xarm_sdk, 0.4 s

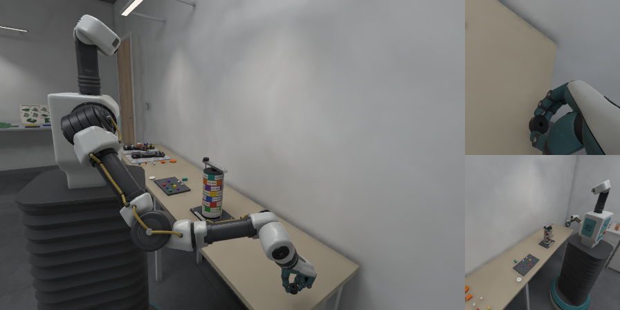R 555 -471 61, 0 0 -100, 100 9 0, 21, tips 15 30 123, 24 65 125, 6 66 125, -9 40 58, -21 40 53. Base. Camera 146 -899 609, 38 89 -26, 93 -37 7
arm.set_servo_cartesian([555.4, -471.3, 61.4, -179.9, 0.2, 94.9])
arm.set_gripper_position(182)
arm.move_thumb(15.2, 29.6, 123.5)
arm.move_index(23.6, 64.7, 125.0)
arm.move_middle(5.8, 65.6, 124.7)
arm.move_ring(-9.4, 39.9, 58.0)
arm.move_little(-21.0, 39.5, 52.8)
base.move(0.0, 0.0, 0.0)

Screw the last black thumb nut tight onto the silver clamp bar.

arm.set_servo_cartesian([575.9, -443.3, 151.0, -179.9, 0.3, 101.1])
arm.set_gripper_position(53)
arm.move_thumb(17.2, 51.5, 115.6)
arm.move_index(22.4, 53.6, 121.9)
arm.move_middle(6.1, 54.3, 119.8)
arm.move_ring(-10.4, 41.5, 56.4)
arm.move_little(-20.9, 40.2, 51.9)
base.move(-0.1, 0.1, 0.0)
